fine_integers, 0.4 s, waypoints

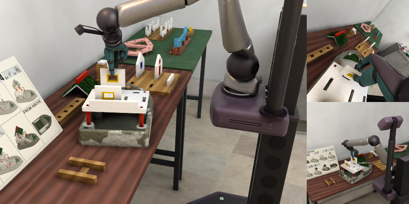R 511 164 222, 0 0 -100, 23 -97 0, 7, tips 15 35 124, 24 56 126, 6 57 125, -10 43 56, -22 42 51. Camera 50 1208 635, 25 -87 -43, -96 -29 1
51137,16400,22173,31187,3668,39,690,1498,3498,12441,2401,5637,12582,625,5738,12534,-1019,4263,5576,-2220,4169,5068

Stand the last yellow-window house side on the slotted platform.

51189,16302,21139,31263,2999,-245,0,1796,5197,11841,2192,4664,12210,541,5039,12178,-1066,4215,5638,-2187,4168,5058
